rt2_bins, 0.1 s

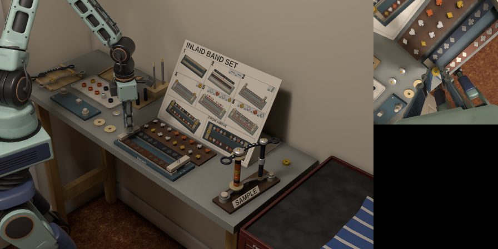R 386 -39 66, 0 0 -100, -30 -95 0, 23. Base. Camera -276 -1412 1093, 45 69 -56, 84 -55 0

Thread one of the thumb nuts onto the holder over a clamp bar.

0 128 128 128 128 128 129 193 128 128 128
